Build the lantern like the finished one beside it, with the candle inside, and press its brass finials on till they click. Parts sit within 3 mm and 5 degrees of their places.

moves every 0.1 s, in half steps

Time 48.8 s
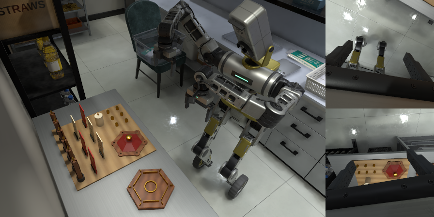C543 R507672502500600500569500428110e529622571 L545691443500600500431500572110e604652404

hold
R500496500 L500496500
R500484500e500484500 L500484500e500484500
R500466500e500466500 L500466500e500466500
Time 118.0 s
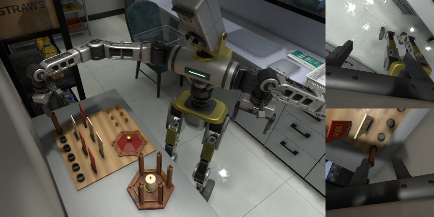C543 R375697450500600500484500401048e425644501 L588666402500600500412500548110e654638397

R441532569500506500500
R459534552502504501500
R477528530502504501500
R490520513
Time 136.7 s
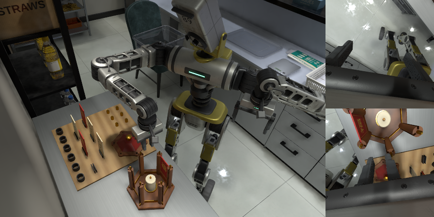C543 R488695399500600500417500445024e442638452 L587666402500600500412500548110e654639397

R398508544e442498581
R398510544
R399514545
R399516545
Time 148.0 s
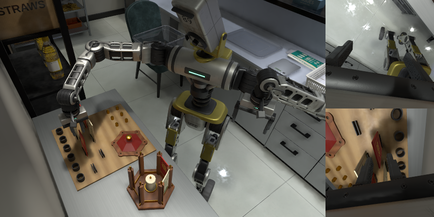C543 R408713429500600500417500445030e425644498 L587666402500600500412500548110e654639397

R500504500500500500500
R500500500
hold
R501502498
R503514500
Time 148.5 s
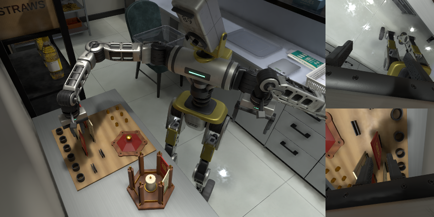C543 R408714429500600500417500444030e425645498 L588666402500600500412500548110e654639397

R503530500
R503538500
R501536498
R500522500
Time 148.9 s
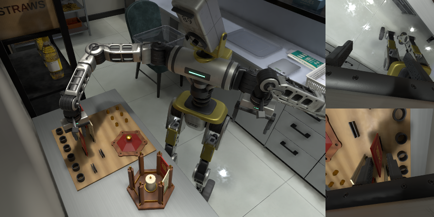C543 R409721429500600500417500445030e425647496 L588666402500600500412500548110e654639397

hold
hold
R500500500500500500470
hold
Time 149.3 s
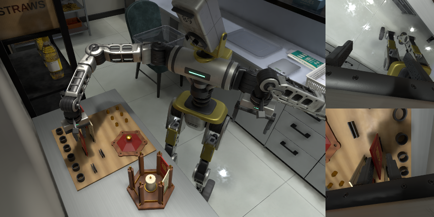C543 R409722429500600500417500444013e425647496 L588666402500600500412500548110e654639397

hold
hold
R500498500
R500486500
R501470498
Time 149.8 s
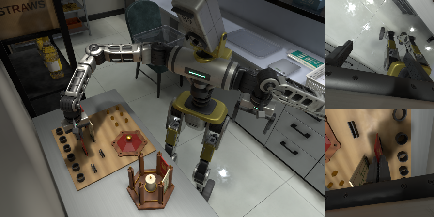C543 R409720429500600500417500444002e425647496 L587666402500600500412500548110e654639397

R501448498
R505428496500498500500e501470508
R522420484500492500500
R544418468500486500500
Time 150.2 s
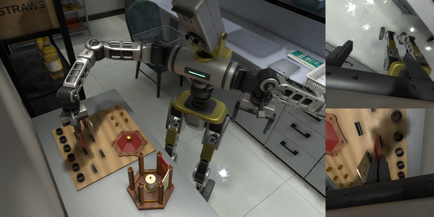C543 R411706427500600500418500442002e425642497 L587666402500600500412500548110e654639397

R561424455500480500500
R571430448500476500500
R576438444501474498500
R579442441501472498500
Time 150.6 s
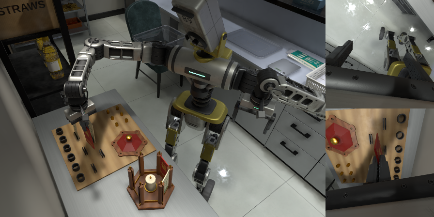C543 R425691416500600500429500429002e427636488 L588666402500600500412500548110e654639397

R581448441500472500500
R583450439500472500500
R584454438500470500500e530468430
R584456438500470500500
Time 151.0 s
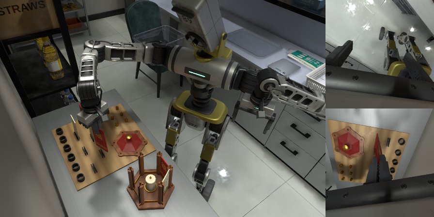C543 R443680403500600501446500416002e431631473 L587666402500600500412500548110e654639397

R585458436498472499500
R587462437498472499500
R587466437500470500500
R588468436500468500500
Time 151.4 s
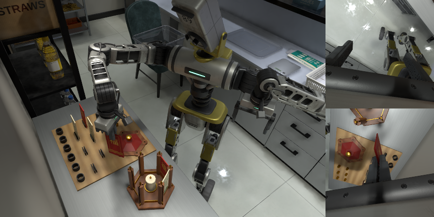C543 R461672389500600500466500406002e441626457 L587666402500600500412500548110e654639397

R589472434500468500500
R589476434498470499500
R589484434498470499500
R589496434499470502500
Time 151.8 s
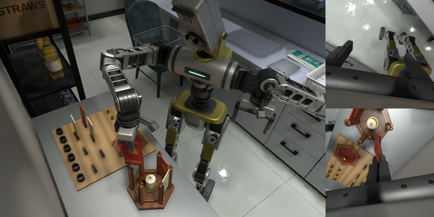C543 R480666374501600501489501401002e458624441 L588666402500600500412500548110e654639397

R580516440499472502500
R567532450498476499500
R540538470498486499500
R514532488
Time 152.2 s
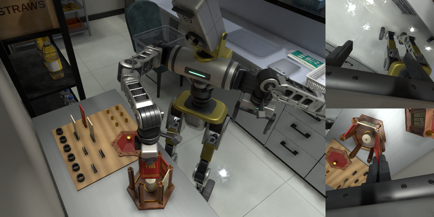C543 R495672363500600500506500400002e473627431 L588666402500600500412500548110e654639397

R502518497
R500506500500500500500
hold
hold
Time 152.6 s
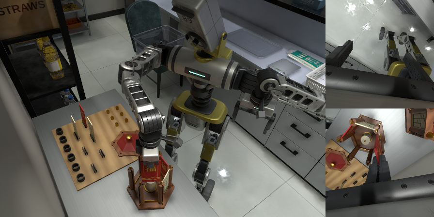C543 R495674363500600500507500400002e473629431 L588666402500600500412500548110e654639397

R499510502
R498520503
R499524502
R500524500
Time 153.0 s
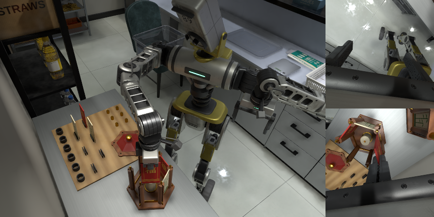C543 R495678363500600500506500400002e472630431 L587666402500600500412500548110e654639397

R500526500
R500524500
R500514500
hold
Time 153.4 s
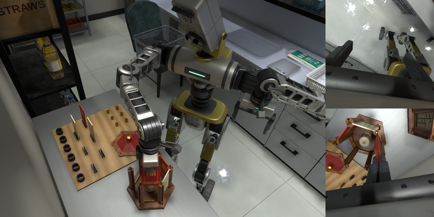C543 R495682363500600500506500400002e471632431 L588666402500600500412500548110e654639397

hold
R500512500500500500509
R500526500
R499550502500500500509
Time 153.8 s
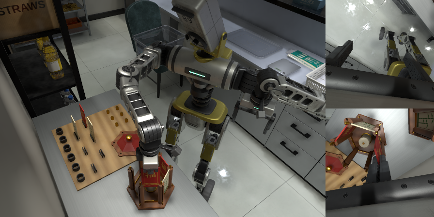C543 R495686363500600500506500400003e471634431 L588666402500600500412500548110e654639397

R500570500500500500509
R500584500500500500509
R500586500
R500580500500500500509
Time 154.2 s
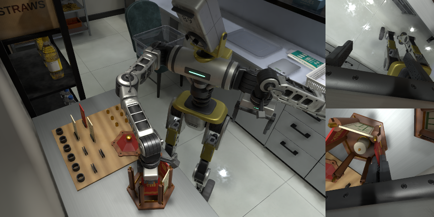C543 R495704363500600500506500400003e470642430 L588666402500600500412500548110e654639397

R500572500
R500552500
R500532500
R500514500
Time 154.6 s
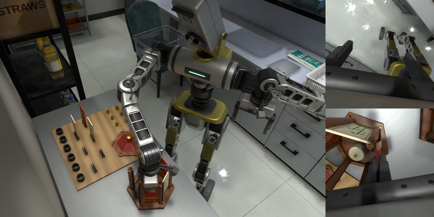C543 R495714363500600500506500400003e470649430 L588666402500600500412500548110e654639397

hold
hold
R500504500500500500521
hold
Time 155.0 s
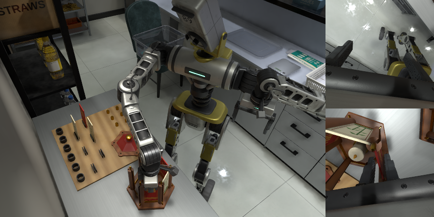C543 R495715363500600500506500400024e470649430 L588666402500600500412500548110e654639397

hold
R500498500
R500496500
R500486500
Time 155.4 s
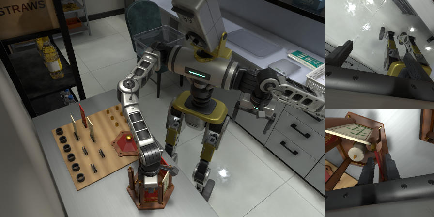C543 R495714363500600500506500400024e470649430 L588666402500600500412500548110e654639397

R499470502
R492446507500502500500e485462506 Le502500501
R482430517500506500500
R461432539500514500500
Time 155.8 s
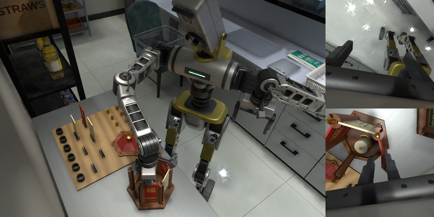C543 R492702366500600500503500400024e467642432 L588666402500600500412500548110e654639397

R442444561500520500500
R428462573501526498500
R424476578501528498500
R423488580500528500500
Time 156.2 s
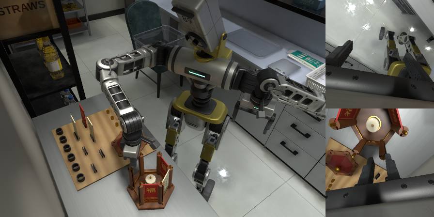C543 R477694382500600499484499401024e449635445 L588666402500600500412500548110e654639397

R422494582502528501506
R422498582503530500500
R423502580501528498500
R423506580500528500500
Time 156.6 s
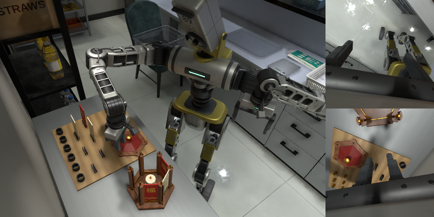C543 R461694400500600499463499407030e434635464 L588666402500600500412500548110e654639397

R422508582502528501500e459500592
R422510579502528501500
R422512579501528498500
R423516580501528498500
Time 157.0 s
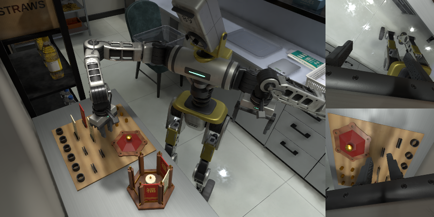C543 R444696418501600499444500417030e427636485 L588666402500600500412500548110e654638397

R423520580502528501500
R424522578502528501500
R426526577502528501500
R426530577500528500500
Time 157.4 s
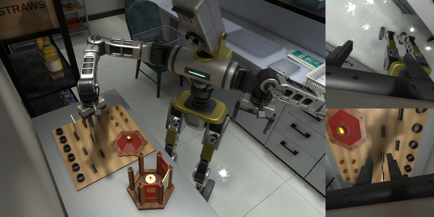C543 R428702435500600500428500430030e426641505 L588666402500600500412500548110e654638397

R427534575500526500500
R434540568502524501500
R445544557502520501500
R465538537500512500500
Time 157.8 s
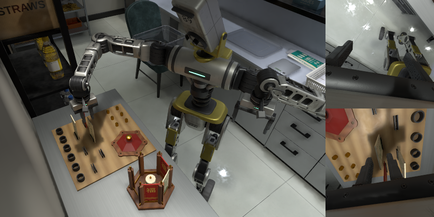C543 R415710449500600500418500443030e428645518 L588666402500600500412500548110e654638397

R481530518500506500500
R494516505
hold
hold
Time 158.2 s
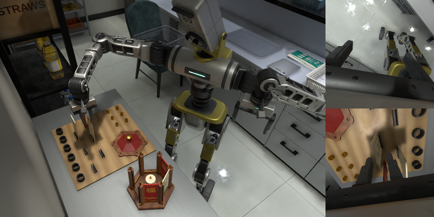C543 R414713450500600500417500445030e429645520 L588666402500600500412500548110e654638397

R502514497
R502530497
R501538498
R501536498
